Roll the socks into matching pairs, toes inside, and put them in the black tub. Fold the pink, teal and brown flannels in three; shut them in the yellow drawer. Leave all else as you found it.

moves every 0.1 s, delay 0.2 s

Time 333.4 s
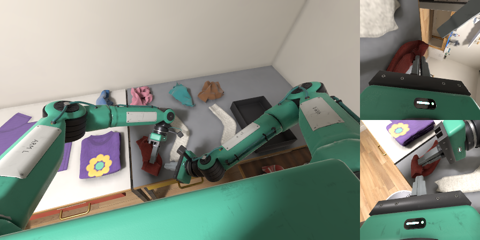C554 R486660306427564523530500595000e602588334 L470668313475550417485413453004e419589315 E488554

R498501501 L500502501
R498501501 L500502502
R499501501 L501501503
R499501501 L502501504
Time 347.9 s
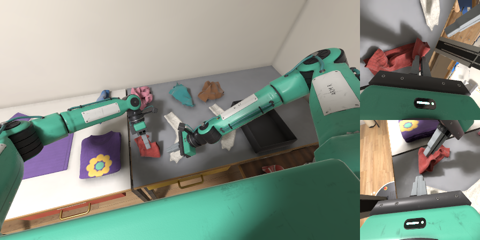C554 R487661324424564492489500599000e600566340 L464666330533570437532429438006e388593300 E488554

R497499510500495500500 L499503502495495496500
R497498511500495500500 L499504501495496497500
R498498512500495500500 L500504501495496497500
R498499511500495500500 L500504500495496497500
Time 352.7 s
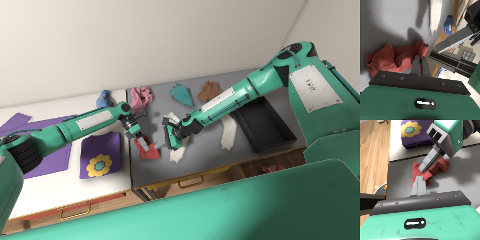C554 R473663329425564482477501597000e584565346 L463670329553557437537418456005e385601293 E488554

R495510498
R496511498
R497514499
R498514500
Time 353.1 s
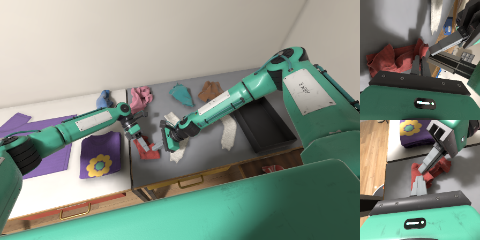C554 R470666328425564482477501597000e581568346 L463670329554557438537418457005e385601293 E488554

R499509500
hold
R501499499
hold
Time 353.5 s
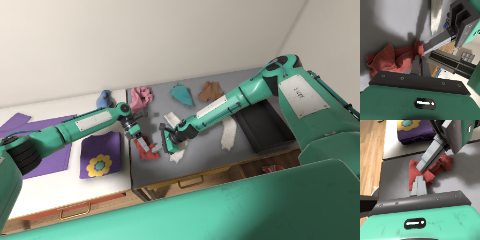C554 R469671328425564482476501597000e579573346 L463670329554557438537418457005e385601293 E488554

hold
hold
hold
L501498499
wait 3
L501499499501500501510
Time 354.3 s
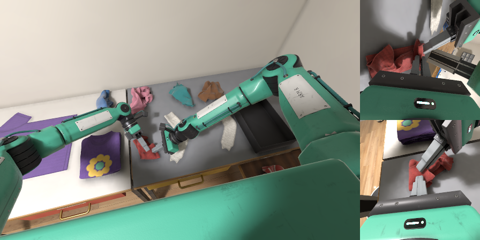C554 R469671328425564482477501597000e580573346 L463670329553557438537418457005e385601293 E488554

L501498498503500502513
L501496498503500502500
L500495499503500502500e497493503
L498494501504500504500
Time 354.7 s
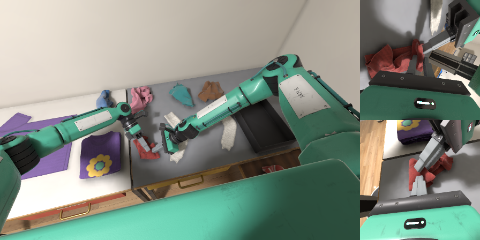C554 R469671328425564482477501597000e580573346 L463670329552560439539420454018e384600293 E488554

L496492503505500505505
L495491506506500505500
L494490507506500505500
L494490506506500505500
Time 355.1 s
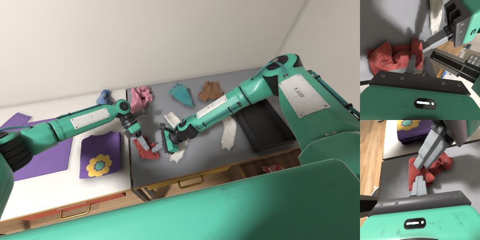C554 R469671328425564482477501597000e580573346 L462667330549566443543425450024e381596293 E488554

L495491504506500505508
L498491501510501507500
L501492498513503510505
L503492496514504511500
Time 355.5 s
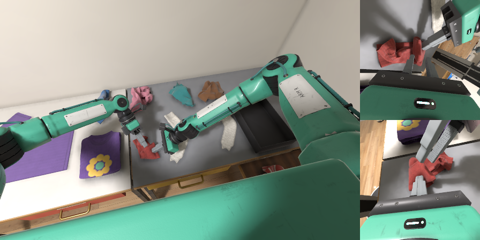C554 R469671328425564482477501597000e580573346 L460663333543575450549434443032e379591294 E488554

L504492494514504510505e496480505
L504493492514504510500
L504493491514504511505
L505494491514504511500
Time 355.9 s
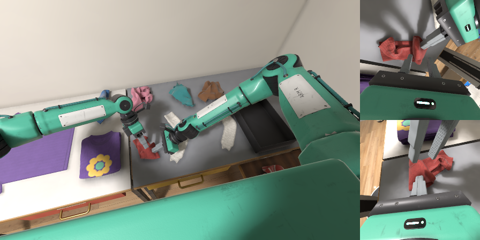C554 R469671328425564482477501597000e580573346 L461660331528589465553455428042e376584295 E488554

L505495491514504511506
L505496490514504511500
L504497490515504510500
L504499490515504509500
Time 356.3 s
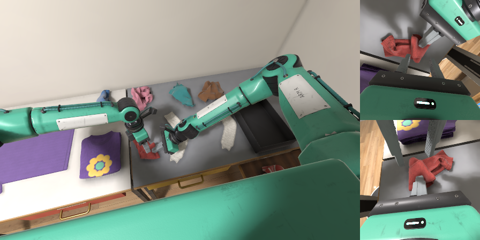C554 R469671328425564482477501597000e580573346 L463658327511598484554481418053e376577297 E488554

L504501490515504509500
L505502490516503509500
L505503489516503508500e514501510
L506505488515504508500
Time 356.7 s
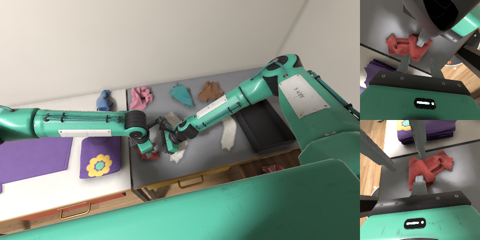C554 R469671328425564482477501597000e580573346 L464658324499600503550504414053e379575301 E488554

L505506489515504509500
L504506489516503509500
L504506491516503508500
L503507493516503508500
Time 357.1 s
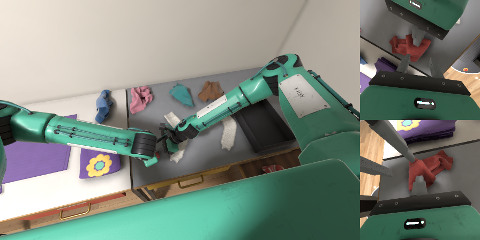C554 R469671328425564482477501597000e579573346 L466660319487596527544530415053e386577305 E488554

L502507495515503508500
L501507497513502507500
L500508500511501505500
L499509502510500504500
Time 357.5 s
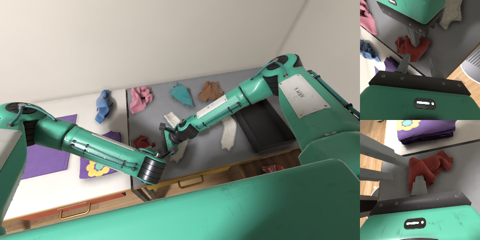C554 R469671328425564482477501597000e579573346 L468664316477583551534556424053e395583308 E488554

L498510502510500504500e514509502
L497510504510500505500
L497509505509500505500
R500500499 L498506503506500503500
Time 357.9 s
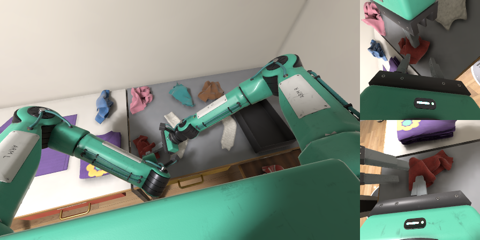C554 R469671328425564482477501597000e579573346 L467668318473572563529569434053e402589309 E488554

hold
hold
hold
L500495498495500497497
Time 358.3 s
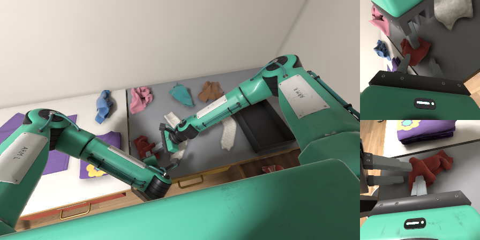C554 R469672328425564482477501597000e579574346 L466670319470567568527575439053e405592310 E488554

L500490498490500495495
L499488498488500495500
L499489498488500495496
L499490499489500495500e482483498
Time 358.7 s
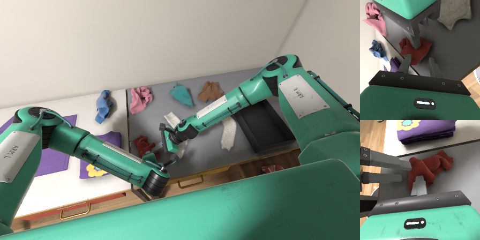C554 R469672328425564482477501597000e579574346 L466669319473572563529569434048e401589309 E488554

L499491499489500495497e483483498
L499492499488500495500e483485496
L498493499488500495494e483486495
L497494501487499493500
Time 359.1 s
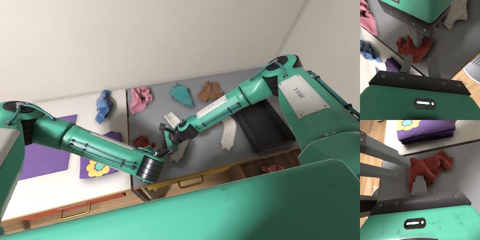C554 R469671328425564482477501597000e579574346 L466664319478584550534554423041e394582308 E488554

L496495503485497492494
L495495506484497492500
L494495509484497492494
L493495512484496492500
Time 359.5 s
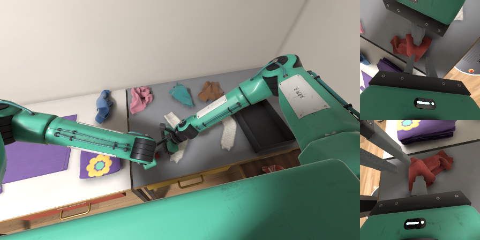C554 R469671328425564482477501597000e579573346 L465662319486594531540534415029e386577305 E488554

L492495514485496492494
L492496514485497491500
L493497513484497491494e492495495
L494498512484496492500e496500497
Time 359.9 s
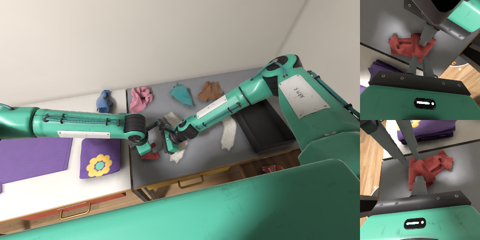C554 R469671328425564482477501597000e579573346 L462660325498600505548505412017e379573301 E488554

L497497510485496492500e499505498
L498500506485497491500
L498501506485498490497
L499503505485498490500
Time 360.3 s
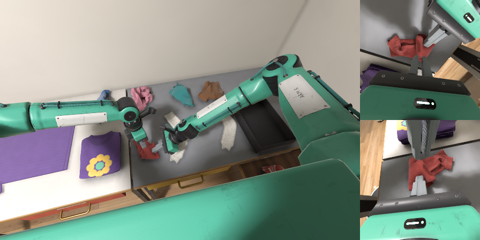C554 R469671328425564482477501597000e579573346 L460659331511598482552479417011e376572299 E488554

L499504505486498490500
L500505504486498490500
L500506503486498491495
L500507502486498491500
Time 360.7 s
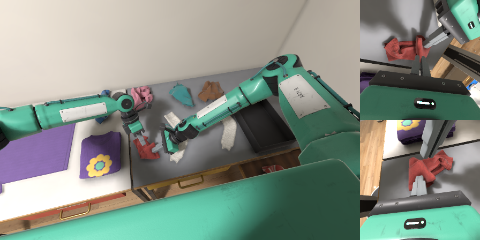C554 R469671328425564482477501597000e580573346 L459661333526589462549454426005e377579298 E488554

L500508501487498491500
L500508500491499494500
L501508499496499497500e509507504
L502510498
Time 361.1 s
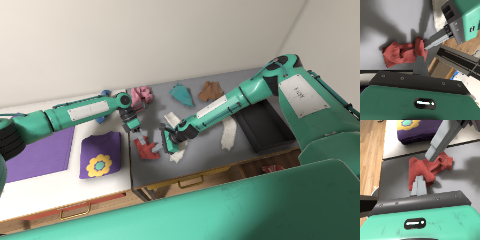C554 R469671328425564482477501597000e580573346 L459664335539575446543434439000e381587298 E488554

L501511498499500500500
L502512497
L502511497499500499500
L502507497
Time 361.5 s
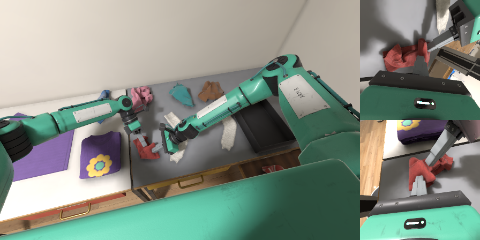C554 R469671328425564482477500597000e579573346 L459669334540573444542431441000e384590298 E488554

hold
hold
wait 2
R504494500
R508489500
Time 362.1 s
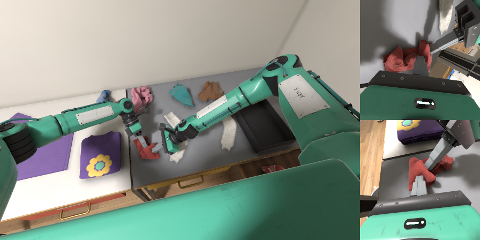C554 R469671328425564482477501597000e579573346 L460672334541572444542430442000e385592298 E488554

R508488500
R505489499501500500510
R503490497506501498509
R501490496512502496516
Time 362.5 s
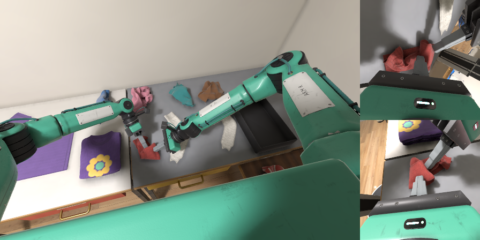C554 R472668328425564482477500597000e582570346 L460672334541572444542430442000e385592298 E488554

R501490493514503495500
R501491491514503495516e475475506
R502492491514503495500e472477505
R502492491514503495508e476485503
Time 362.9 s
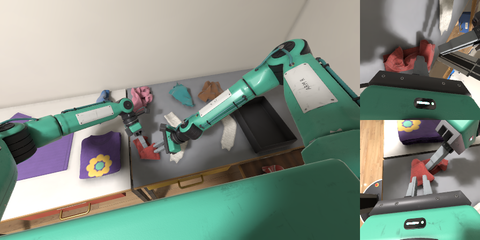C554 R473664327428569493479488597016e578562347 L460672334541572444542430442000e385592298 E488554

R502493491515503495500e482494502
R503495490515503495508e484502501
R503496492514503495500e488506501
R502497493514503494503e488512500
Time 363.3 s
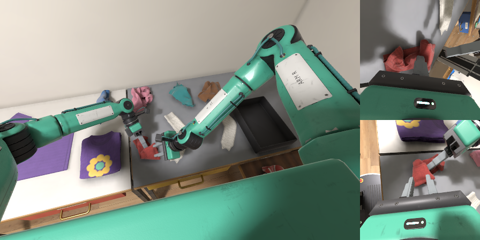C554 R473661324433574512482469593032e569556349 L460672334541572444542430442000e385592298 E488554

R501499493512503493500e485512500
R499500494511502491503e480511499 L500499500
R497502495510502490500e478511499
R496503495510503490500e478516498
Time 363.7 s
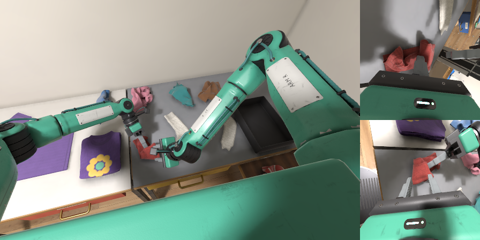C554 R474660321440575527482454587043e563559349 L460672334541572444542430442000e385592298 E488554

R495503495511503490500e479520497
R495504494510502490505e480523495
R495505494510502490500e480524494
R496506495510503490503e480525493
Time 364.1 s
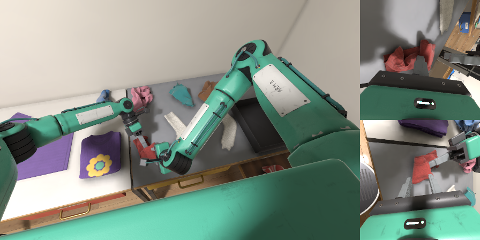C554 R472661319453577543477443579046e553566348 L460672334541572444542430442000e385592298 E488554

R496506497510503490500e475519492
R497505498510502491500
R498506499508501495500
R499506500506501500500
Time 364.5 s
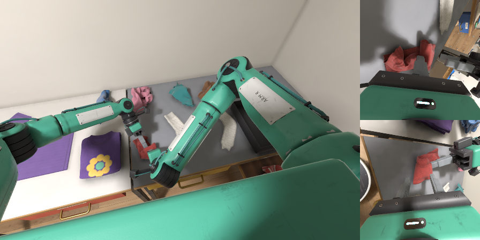C554 R470664317467576555470436571054e544576345 L460672334541572444542430442000e385592298 E488554

R499507502505500502500e500512497
R499508503504500502500e505515497
R499509505504500502500e507516497
R499508505504500502500e508515497
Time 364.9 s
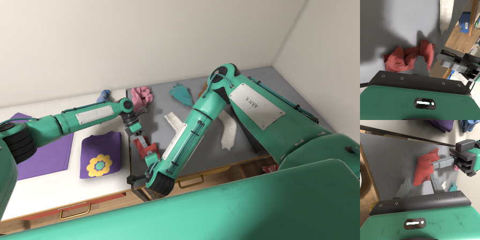C554 R469667318470571563469430564054e539580343 L460672334541572444542430442000e385592298 E488554

R500505504503500502500
hold
hold
hold
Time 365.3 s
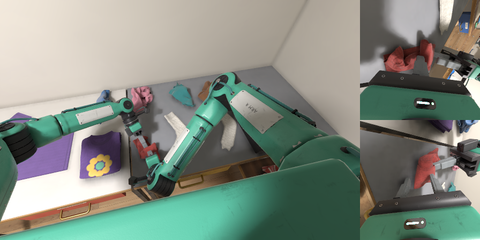C554 R468670320468567567471426560054e541586342 L460672334541572444542430442000e385592299 E488554

R499501504500500500503e504502500 L500501501
R498500507500500500504e507504500 L500503502
R497501509e506503500 L499504502
R496500511 L499503502
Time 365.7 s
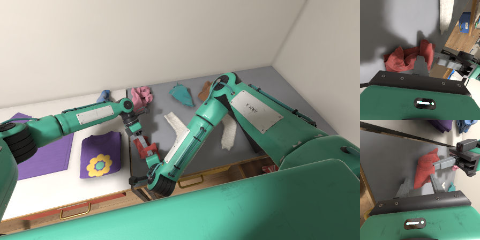C554 R468670320468567566471426561056e542586342 L460672334541572444542430442000e386592299 E488554

R495500510 L499503502
R496499508501500500497 L499503502
R497500506 L499502501
R498501504501501501495
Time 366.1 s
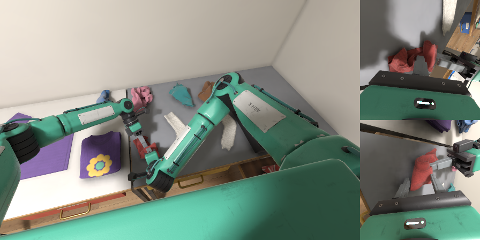C554 R467670323468568566470426561057e543587342 L459674336541572444542430442000e387593299 E488554

R499501501
R500501501500500500495
R499502502
R499502502500500500495
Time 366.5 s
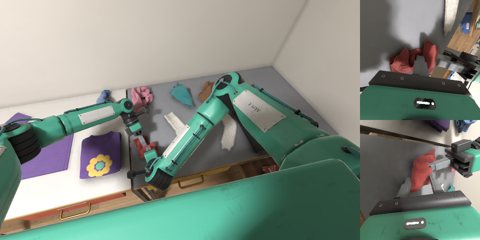C554 R466670325468567567471426561051e543587342 L459674336541572444542430442000e387594299 E488554

R499503502
R499502502500500500495
R499503502
R499502502500500501495
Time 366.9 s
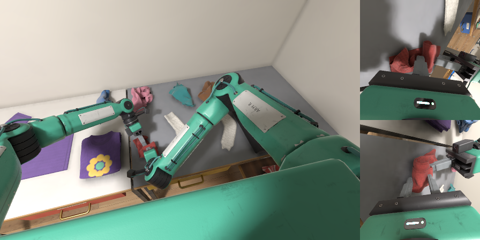C554 R465671326468567567471426561041e543587342 L459674336541572444542430442000e387594299 E488554

R499503503
R500502502501500500495e505506499
R499503503e506507499
R499502502500500500495e503504499
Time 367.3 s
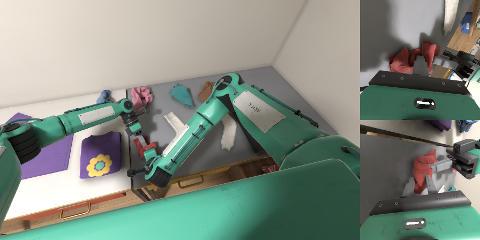C554 R465672327468568566471426561031e543587342 L459674336541572444542430442000e387594299 E488554

R498503503e500501500
R498502502500500501495
hold
R500501501501500500495
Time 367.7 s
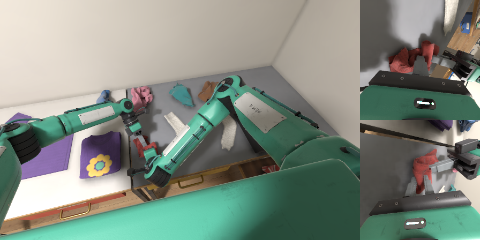C554 R464673328468568567471426561021e544589342 L459674336541572444542430442000e387594299 E488554

hold
R500500500500500500497
hold
R500499499500500500497
